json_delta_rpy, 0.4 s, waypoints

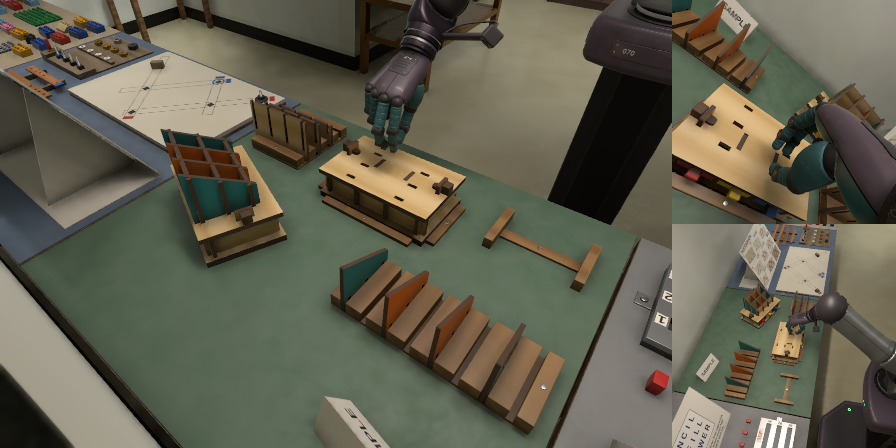R 486 -275 886, 13 0 -99, 99 0 13, 16, tips 15 30 124, 24 61 126, 7 62 126, -10 40 66, -22 39 59. Base. Camera 1015 41 1277, -55 -47 -69, -63 78 -2

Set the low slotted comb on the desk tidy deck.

{"arm": {"position": {"x": -11.2, "y": -73.2, "z": 3.4}, "rotation": {"roll": 0.1, "pitch": -4.3, "yaw": 0.0}, "grip": 0.09, "thumb": {"thumb_x": 0.5, "thumb_y": 5.0, "thumb_z": -1.1}, "index": {"index_x": -1.0, "index_y": -2.9, "index_z": -1.0}, "middle": {"middle_x": 0.0, "middle_y": -3.6, "middle_z": -1.1}, "ring": {"ring_x": 0.0, "ring_y": 1.0, "ring_z": -0.5}, "little": {"little_x": 0.2, "little_y": 0.0, "little_z": 0.0}}}
